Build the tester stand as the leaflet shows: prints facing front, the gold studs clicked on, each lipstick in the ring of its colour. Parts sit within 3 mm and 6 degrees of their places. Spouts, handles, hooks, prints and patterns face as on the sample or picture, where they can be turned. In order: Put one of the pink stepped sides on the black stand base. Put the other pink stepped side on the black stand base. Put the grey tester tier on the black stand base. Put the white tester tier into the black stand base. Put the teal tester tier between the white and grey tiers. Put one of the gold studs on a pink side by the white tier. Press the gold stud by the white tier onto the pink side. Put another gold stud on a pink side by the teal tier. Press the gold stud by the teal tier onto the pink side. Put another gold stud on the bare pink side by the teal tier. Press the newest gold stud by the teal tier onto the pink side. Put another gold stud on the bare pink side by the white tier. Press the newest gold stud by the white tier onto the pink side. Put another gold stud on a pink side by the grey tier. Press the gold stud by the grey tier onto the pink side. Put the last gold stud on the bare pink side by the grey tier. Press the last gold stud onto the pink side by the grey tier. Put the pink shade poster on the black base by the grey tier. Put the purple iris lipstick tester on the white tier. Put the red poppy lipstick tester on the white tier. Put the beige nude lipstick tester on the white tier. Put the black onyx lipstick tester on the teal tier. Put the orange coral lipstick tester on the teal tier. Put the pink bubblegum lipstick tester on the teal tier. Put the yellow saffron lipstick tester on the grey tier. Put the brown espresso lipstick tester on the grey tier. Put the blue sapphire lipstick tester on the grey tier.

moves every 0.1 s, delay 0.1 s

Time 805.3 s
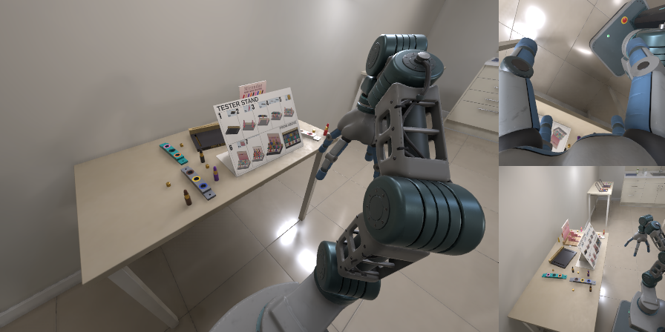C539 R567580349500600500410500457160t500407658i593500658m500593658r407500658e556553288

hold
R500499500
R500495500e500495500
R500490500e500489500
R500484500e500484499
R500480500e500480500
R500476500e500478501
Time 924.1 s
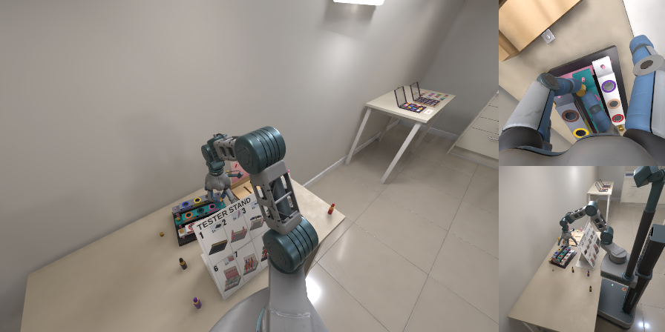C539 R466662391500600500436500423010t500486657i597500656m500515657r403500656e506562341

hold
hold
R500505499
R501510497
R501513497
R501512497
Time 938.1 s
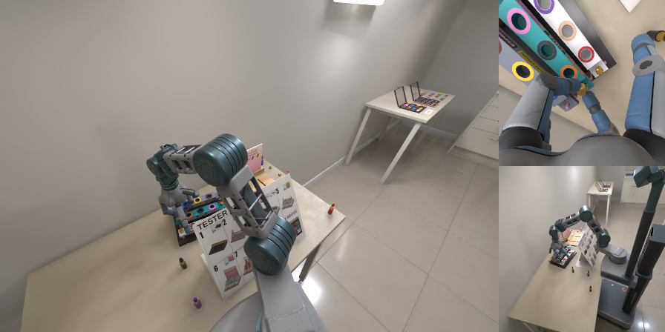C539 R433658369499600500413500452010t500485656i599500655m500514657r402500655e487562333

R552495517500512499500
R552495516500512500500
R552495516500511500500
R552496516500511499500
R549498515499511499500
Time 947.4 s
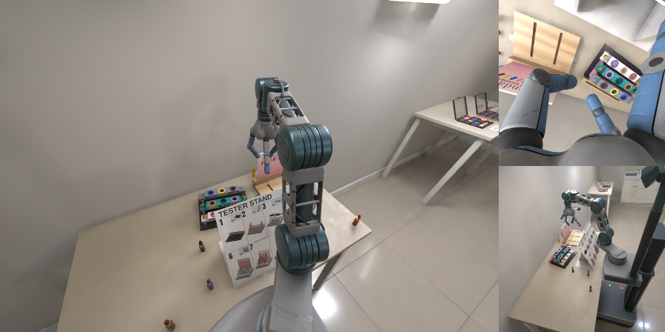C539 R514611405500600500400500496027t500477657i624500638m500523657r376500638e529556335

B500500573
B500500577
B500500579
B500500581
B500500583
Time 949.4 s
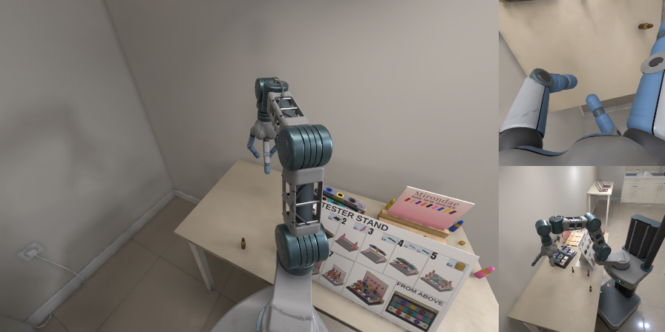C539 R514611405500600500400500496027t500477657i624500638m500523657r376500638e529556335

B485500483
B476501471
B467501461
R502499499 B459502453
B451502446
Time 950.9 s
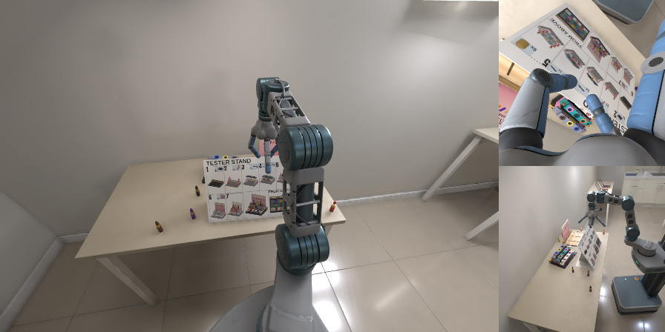C539 R515610405500600500400500496027t500477657i624500638m500523657r376500638e529556335

B449503445
B456503452
R498501501 B464502462
B472502471
B481501481
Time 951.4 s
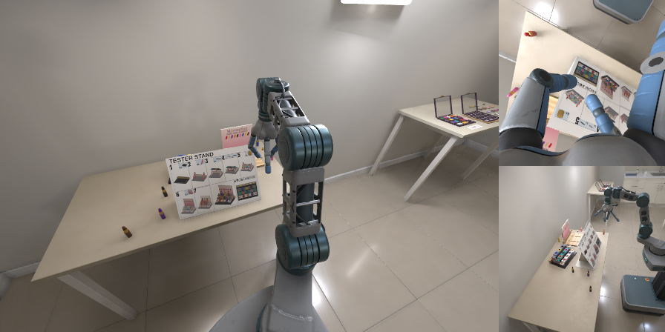C539 R515610405500600500400500496027t500477657i624500638m500523657r376500638e529556335

B491501491
R498500500
hold
hold
hold
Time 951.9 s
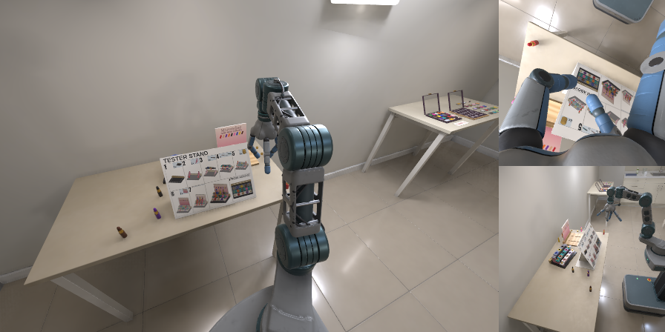C539 R514610405500600500400500495027t500477657i624500638m500523657r376500638e529556335

hold
hold
hold
hold
hold
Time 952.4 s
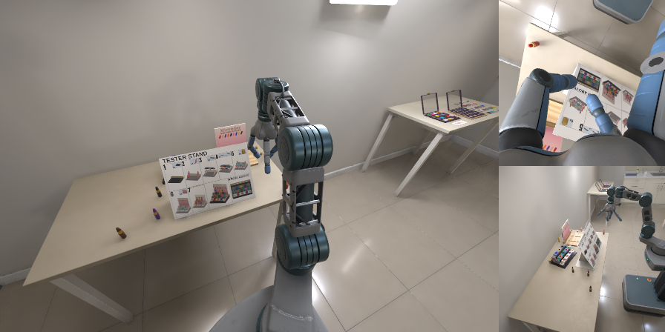C539 R514610405500600500400500496027t500477657i624500638m500523657r376500638e529556335

B500500500
B503500500
B510500500
B520500498
B531500494
B540499491
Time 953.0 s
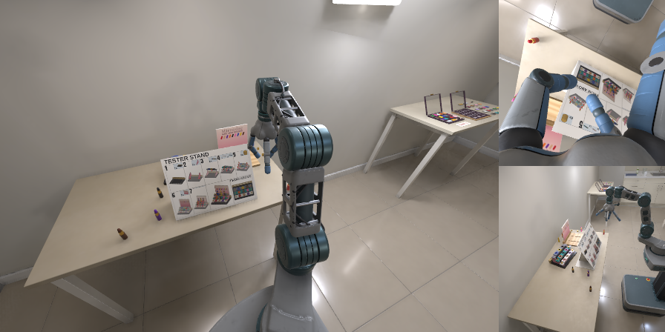C539 R514610405500600500400500495027t500477657i624500638m500523657r376500638e529556335

B548499490
B555499491
B560499492
B564498492
B567498492
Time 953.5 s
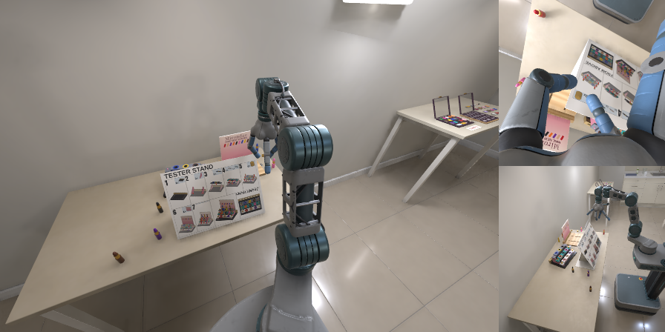C539 R514610405500600500400500495027t500477657i624500638m500523657r376500638e528556338

B568498494
B567499496
B564499497
B560499497
B555499497
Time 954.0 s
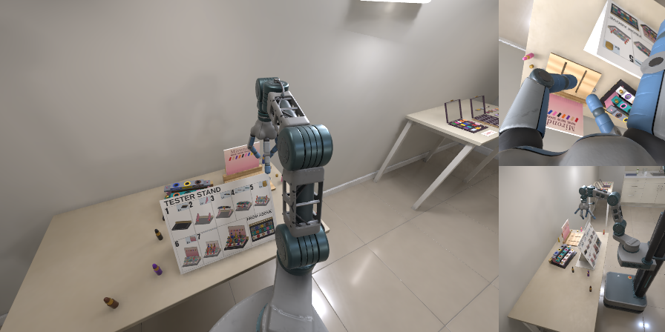C539 R514610405500600500400500495027t500477657i624500638m500523657r376500638e529556334

B548499498
B539499499
B530499500
B521499501
B511499501
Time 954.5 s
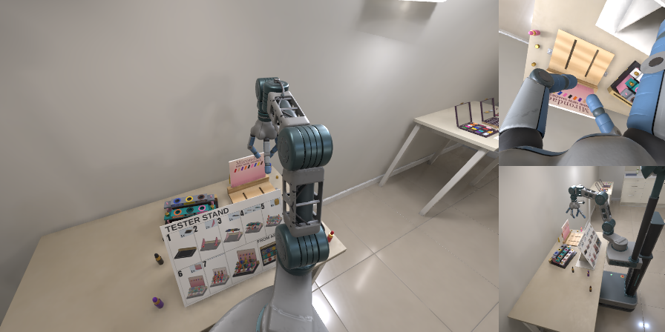C539 R514611405500600500400500496027t500477657i624500638m500523657r376500638e529556335

hold
hold
hold
hold
R508508506 B500500500
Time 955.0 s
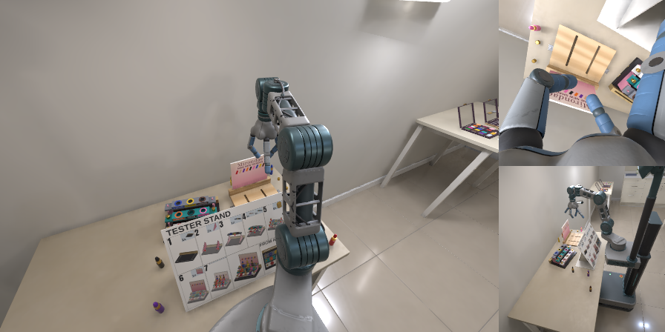C539 R514610405500600500400500496027t500477657i624500638m500523657r376500638e529556335

R517517511
R527528518
R532533522
R535536524500499500500
R535537524
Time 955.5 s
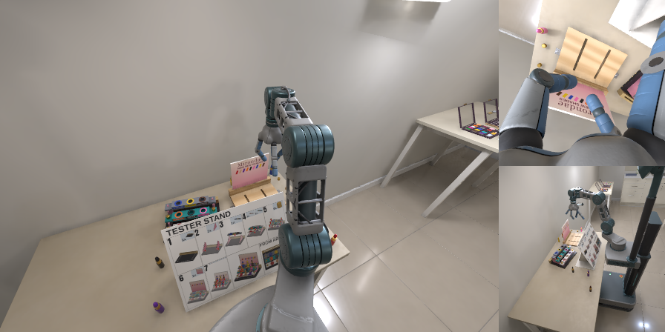C539 R526622413500600500400500495027t500477657i624500638m500523657r376500638e534560342

R536537524
R535536524
R535537524
R533538523501499500500
R528539519
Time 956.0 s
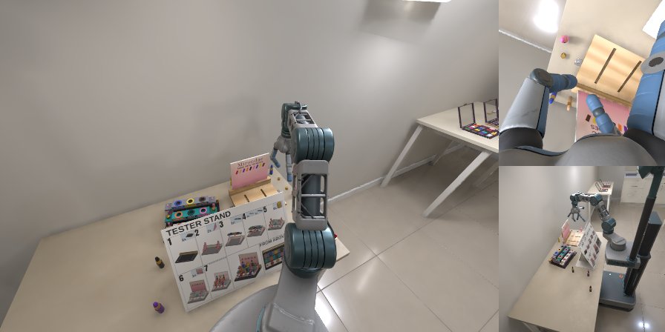C539 R544642425500600499400500494027t500477657i624500638m500523657r376500638e542569355

R521539515
R513539510
R507539506
R503539502
R501538501
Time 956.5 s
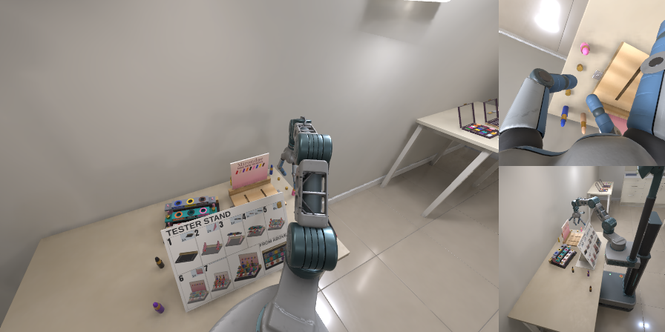C539 R552661431500600499400500493027t500477657i624500638m500523657r376500638e545576362

R500534500
R500529500
R500520500
R500513500500499500500
hold
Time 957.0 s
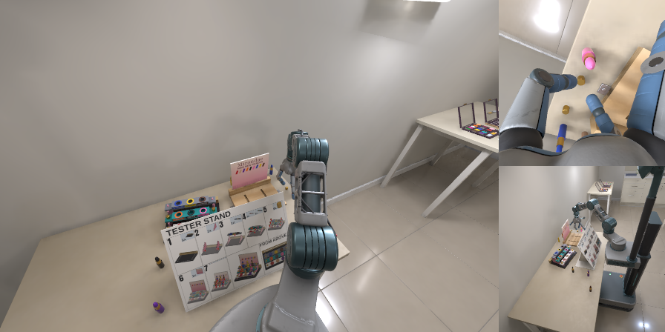C539 R553678431500600500400500493027t500477657i624500638m500523657r376500638e546582366

hold
hold
hold
R499509501
R499517501
